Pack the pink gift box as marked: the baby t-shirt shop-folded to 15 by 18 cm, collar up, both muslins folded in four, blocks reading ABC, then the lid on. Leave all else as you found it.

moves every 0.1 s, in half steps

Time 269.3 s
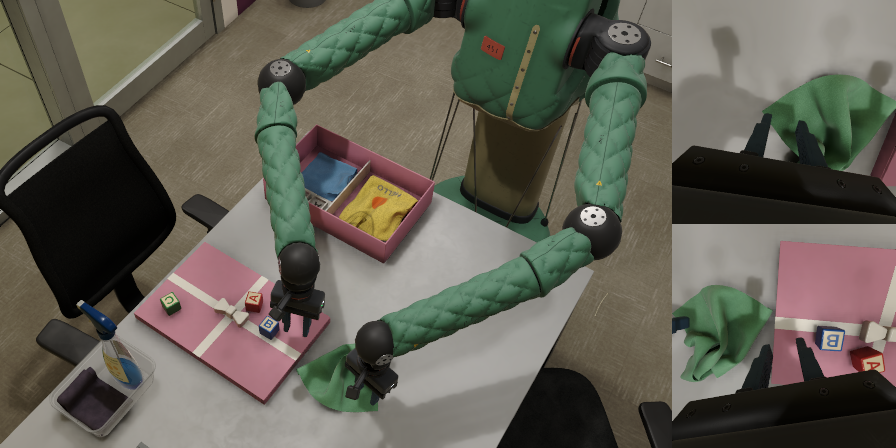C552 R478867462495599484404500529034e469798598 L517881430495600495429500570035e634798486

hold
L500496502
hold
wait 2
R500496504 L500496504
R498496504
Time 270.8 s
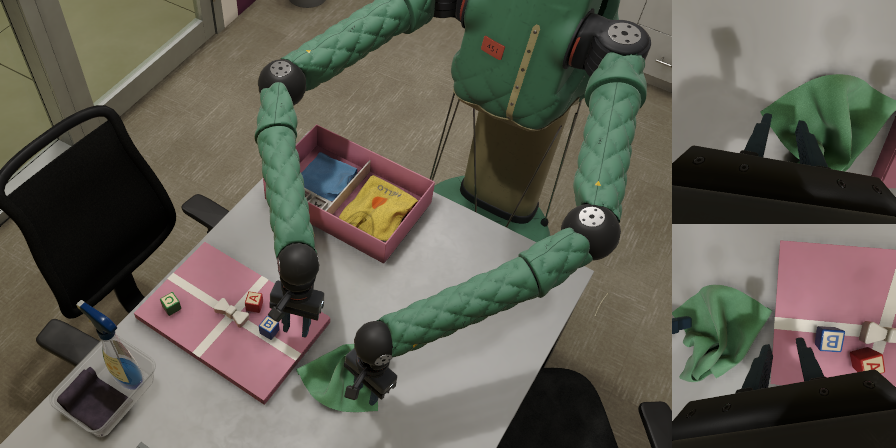C552 R477867462495599484404500529034e469798598 L517882430495600495429500570035e633799486

L502506502
L500508502
L500512502
L500512502e467522514
L500510502e467518514
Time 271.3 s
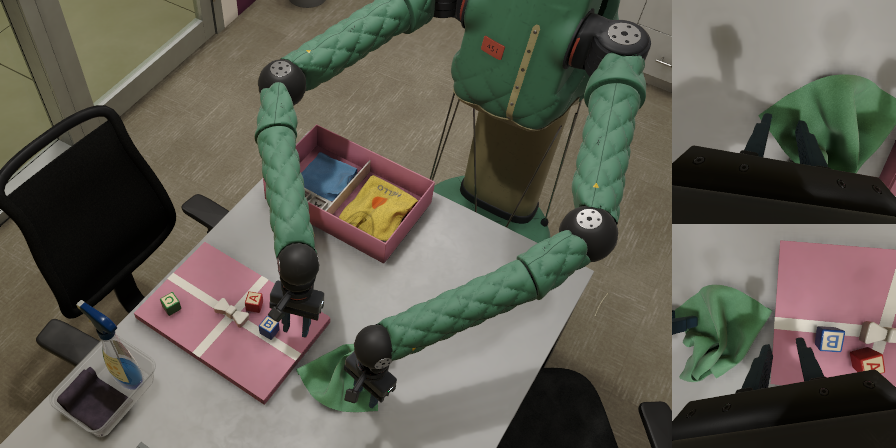C552 R477867462495599484404500529034e469798598 L517886430495600495429500570035e632801487

L500506502
L500504502
L502502502
L502500502
hold
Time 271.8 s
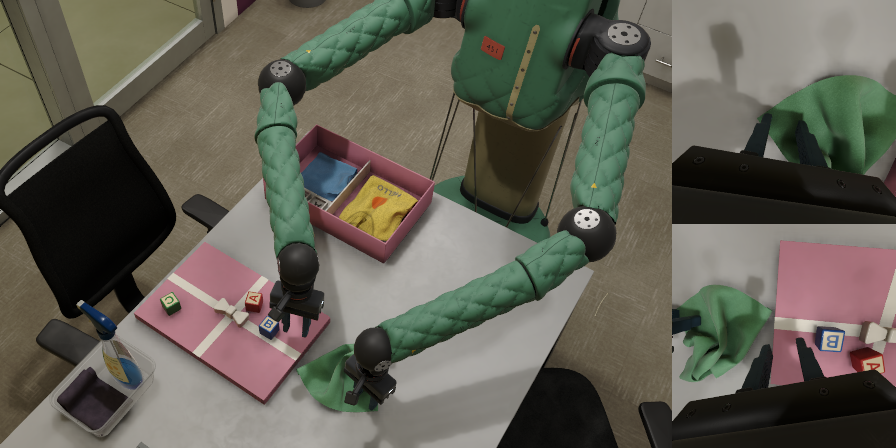C552 R477867462495599484404500529034e469798598 L517888430495600495429500570035e632801487

hold
L500496502498500500497
L500498502498500500496
L500502502500500500508
L502504502500500500490
